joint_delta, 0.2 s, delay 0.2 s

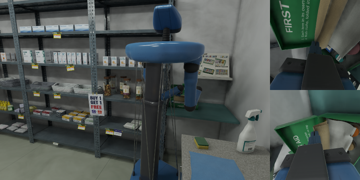R joints -9 9 105 19 -60 71, 637 -63 130, 74 40 -54, -49 -24 -84, 2. L joints -33 5 109 -51 -86 -37, 548 113 130, 70 47 -55, -49 -24 -84, 2. Torso joints 696. Base. Camera -1097 -694 594, 72 66 -23, 68 -74 2

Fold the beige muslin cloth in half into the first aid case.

R504481519486467503501 L486491505524469509499 B500500500
